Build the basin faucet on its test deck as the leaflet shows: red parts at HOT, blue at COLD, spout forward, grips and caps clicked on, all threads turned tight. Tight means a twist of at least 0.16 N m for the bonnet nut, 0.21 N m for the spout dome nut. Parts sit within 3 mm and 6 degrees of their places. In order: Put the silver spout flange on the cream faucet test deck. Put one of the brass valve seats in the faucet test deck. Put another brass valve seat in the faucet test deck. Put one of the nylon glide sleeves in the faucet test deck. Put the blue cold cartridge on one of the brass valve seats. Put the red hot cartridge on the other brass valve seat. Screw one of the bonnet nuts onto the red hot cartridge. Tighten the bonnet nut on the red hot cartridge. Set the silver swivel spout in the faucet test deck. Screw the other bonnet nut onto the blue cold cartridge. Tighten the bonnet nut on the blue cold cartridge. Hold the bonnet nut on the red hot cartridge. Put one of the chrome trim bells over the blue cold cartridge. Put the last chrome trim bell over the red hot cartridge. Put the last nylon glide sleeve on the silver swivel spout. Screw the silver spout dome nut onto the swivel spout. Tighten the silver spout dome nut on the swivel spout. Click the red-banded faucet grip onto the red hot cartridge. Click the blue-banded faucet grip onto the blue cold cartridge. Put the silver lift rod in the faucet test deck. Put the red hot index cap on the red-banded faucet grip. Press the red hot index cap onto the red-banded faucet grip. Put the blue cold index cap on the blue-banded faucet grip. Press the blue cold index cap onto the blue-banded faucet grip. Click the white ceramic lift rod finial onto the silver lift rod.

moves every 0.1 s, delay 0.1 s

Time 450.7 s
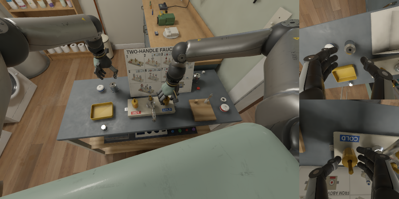C559 R528647340494600498404494474041t500471645i523526647m500530647r477528646e599548327 L440634372500600500598500482058t500539645i523463646m500463647r477463646e425534301 E484558

Rt500505500i500495500m500495500r500496500
Rt500505500i500495500m500495500r500496500
Rt500499500i500495500m500500499r500496501
Rt500499500i500495500r500496501
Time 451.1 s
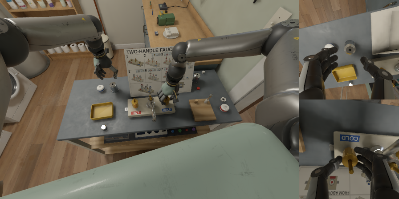C559 R528647341494600498404494474035t500474645i523521647m500527647r477523646e599549327 L440634372500600500598500482058t500539645i523463646m500463647r477463646e425534301 E484558

Ri500495500r500496500
Ri500495500r500494500
Ri500495500m500501501r500494500
Ri500495500r500495500
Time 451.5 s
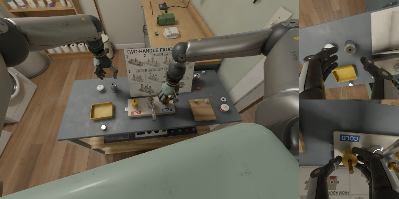C559 R528647341494600498404494474037t500473645i523515647m500528646r477518647e599549327 L440634372500600500598500482058t500539645i523463646m500463647r477463646e425534301 E484558

Ri500499500r500494500
Rr500494500
Ri500501500r500494500
Rr500494500
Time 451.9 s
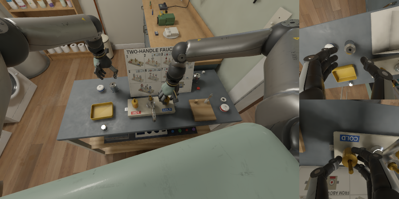C559 R528647340494600498404494474038t500473645i523514647m500529647r477512647e599549327 L440634372500600500598500482058t500539645i523463646m500463647r477463646e425534301 E484558

Rr500494500
Rt500501499i500498499m500499499r500498499
Rt500512496i500493497m500493498r500494496
Rt500523492i500488495m500487497r500490494
Rt500525490i500487495m500487497r500488494
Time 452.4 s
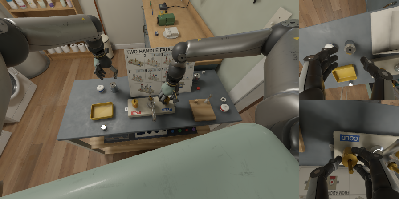C559 R528647341494600498404494474035t500474645i523514647m500527646r477508647e599548327 L440634372500600500598500482058t500539645i523463646m500463647r477463646e425534301 E484558

Rt500522492r500490496
Rt500524490i500486494m500486496r500489495
Rt500527488i500484494m500485496r500488495
Rt500529486i500483493m500483495r500486494
Rr500487494
R499499498500504500500
R499499498500507500500
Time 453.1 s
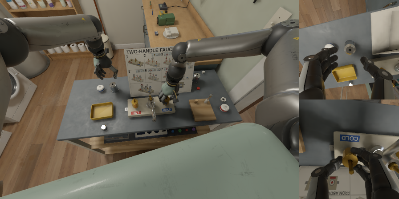C559 R528648340494600498403494475031t500477644i523512646m500526646r477506646e599549327 L440634372500600500598500482058t500539645i523463646m500463647r477463646e425534301 E484558

R499499498500509500500e498498501 Le503503501
R499499498500509500500
R499498498501509499500m500482494r500495498
R499498498501510499500
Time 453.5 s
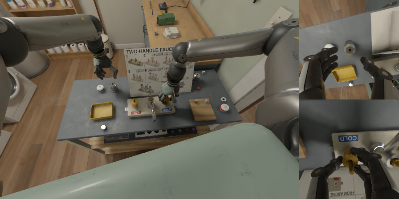C559 R528647340494600499401494487031t500477644i523511646m500526646r477501644e599548327 L440633372500600500598500482058t500539645i523463646m500463647r477463646e425533301 E484558

R499498498500508500500
R499498499500505500500
R499498499500504500500
R499498499500504500500
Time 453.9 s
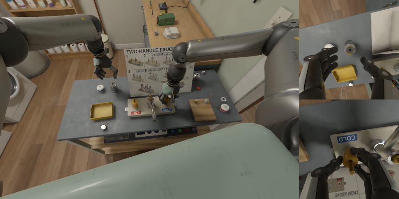C559 R529647340494600499400494496031t500478643i523511646m500526646r477502644e599548327 L440633372500600500598500482058t500539645i523463646m500463647r477463646e425533301 E484558

R499498499500505500500
hold
R498498499501504500500
R498498499501505500500
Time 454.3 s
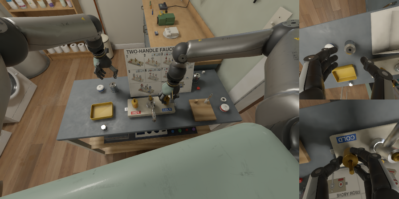C559 R529647340494600500400494500031t500478643i523511646m500526646r477502644e599549327 L440633372500600500598500482058t500539645i523463646m500463647r477463646e425533301 E484558

R499498499500504500500m500481493r500496498
R499498499500504500500
R499499499500500500500
hold
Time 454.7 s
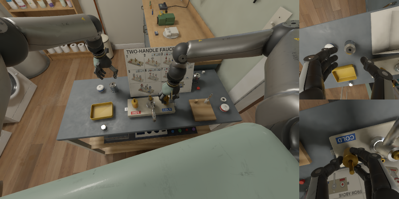C559 R529647340494600500400494505031t500478643i523510646m500526646r477503645e599549326 L440633372500600500598500482058t500539645i523463646m500463647r477463646e425534301 E484558

hold
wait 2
R499499501t500516494i500492497m500489497r500498499
R499499502t500502500i500499500m500499500r500499500
R499499503501500500500t500499500i500501500m500501500r500501500
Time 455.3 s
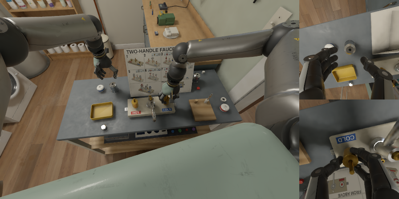C559 R529647341494600500400494503031t500478643i523511646m500527646r477503644e599549327 L440633372500600500598500482058t500539645i523463646m500463647r477463646e425534301 E484558

hold
Rt500500499i500501500m500501500r500502500
Rt500500499i500501500m500501500
Rt500496500i500505500m500504500r500506501
Rt500490501i500514500m500508500r500517502
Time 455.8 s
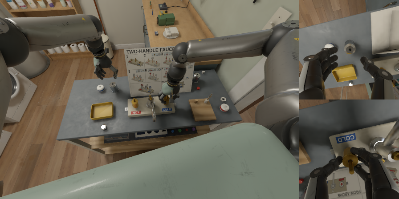C559 R529647341494600500400494502036t500475643i523512646m500529646r477503644e599549327 L440633372500600500598500482058t500539645i523463646m500463647r477463646e425534302 E484558

Rt500486501i500520500m500509500r500527502
Rt500491501i500522499m500506500r500527501
Rt500496501i500513500m500502501r500516501
Rt500501500i500503500m500499500r500506500
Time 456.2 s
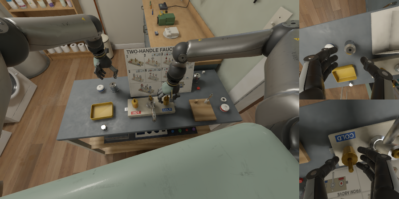C559 R529647342494600500400494503055t500464645i523533646m500537646r477529646e599549326 L440634372500600500598500482058t500539645i523463646m500463647r477463646e425534301 E484558

Rt500502500i500497500m500498500
Rt500503500i500496501m500497500
Rm500497500
Rm500497500
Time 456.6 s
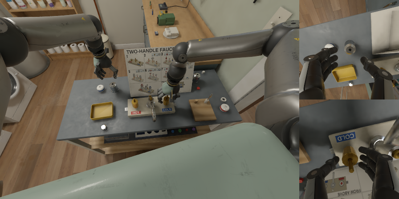C559 R529647341494600500400494503051t500466645i523532646m500535647r477531646e599549327 L440633372500600500598500482058t500539645i523463646m500463647r477463646e425534301 E484558

R499498498m500497500 L500498498
R499491498 L501492497500499500500
R500482499 L503486494500498500500
R501472500e502483498 L513489486500496500500
R502464500500499499500e501471498 L524495477500494501500t500498500i500502500m500502500r500502500
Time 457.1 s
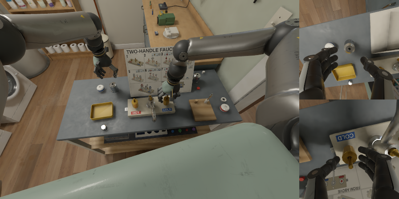C559 R529644341494600500400494503047t500467645i523531647m500532647r477531646e600547326 L440631371500600500599500484058t500539645i523463646m500463647r477463646e425531300 E484558

R507458504500491499500e501462495 L530500471500493501500t500495500i500505500m500505500r500505500
R513458508500481499500e506463491 L533502469501492501500t500496499i500502500m500502500r500502500
R523468513500472499500e508471488 L535505467500492501500t500499500
R530481517500467499500t500498500i500502500m500502500r500502500e510482488 L535504468500492501500t500499500i500501500m500501500r500501500
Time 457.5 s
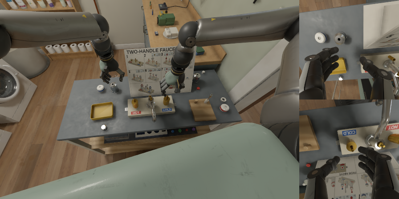C559 R532628344495600500401495489047t500467645i523531647m500532647r477531646e603533323 L453630361498600501600502494052t500536645i523466647m500466647r477466647e421528299 E484558

R533494519500464499500t500495500i500506499m500505500r500505500e509493491 L534504468500492500500t500496500i500503500m500503500r500503500
R532503519500461498500i500506500e509499494 L534505469499492500500t500499500i500501500m500501500r500501500
R528507517501459498500t500496500i500504500m500504500e506499496 L532504470499492501500t500497500i500501500m500501500r500501500
R524507514502459499500 L529504472500492501500t500500499i500501500r500501500
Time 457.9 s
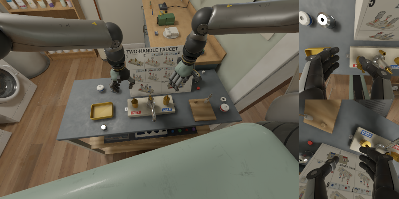C559 R545624352497600498420496440053t500464645i523535646m500535647r477535646e608528318 L468632347497600500600503506049t500534645i523467647m500467647r477467647e422529300 E484558

R521505511502461499500 L524503476500492500500t500501500
R517504509502462499500t500499500 L519502480499492500500t500501500
R513503507502463499500 L513501486499493501500
R509502505502465500500e500497499 L509501491500494501500
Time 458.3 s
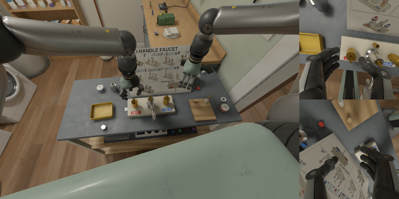C559 R555626357499600499467499406057t500462645i523537647m500537647r477536646e610529316 L478634337495600499598505518049t500534645i523468647m500467647r477468647e425531301 E484558

R505501502501478500500 L504500495500496500500
R501499500
hold
hold
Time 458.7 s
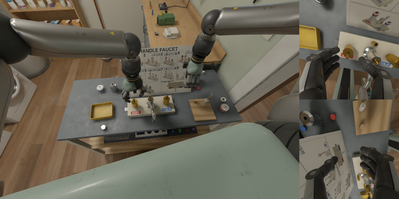C559 R558628359500600500500500400057t500462645i523537647m500537647r477536646e611528316 L481634335495600499597505524049t500534645i523468647m500467647r477468647e427532301 E484558

hold
hold
L499506498
L498513497
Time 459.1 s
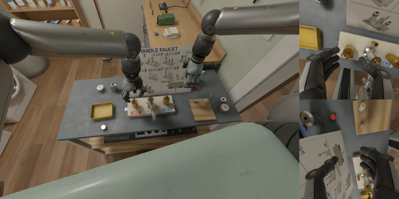C559 R558627359500600500499500400057t500462645i523537647m500537647r477536646e611528316 L481635335495600499597505524049t500534645i523468647m500467647r477468647e427532301 E484558

L497519497
L498521497
L499522498
L499520498
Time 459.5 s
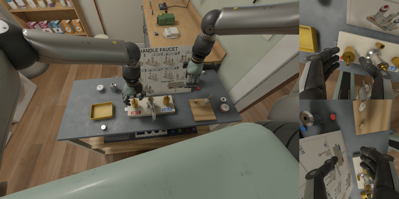C559 R558627359500600500499500400057t500462645i523537647m500537647r477536646e611528316 L480643334495600499597505524049t500534645i523468647m500467647r477468647e427537302 E484558

L500515498
L500509499
L499503499
hold
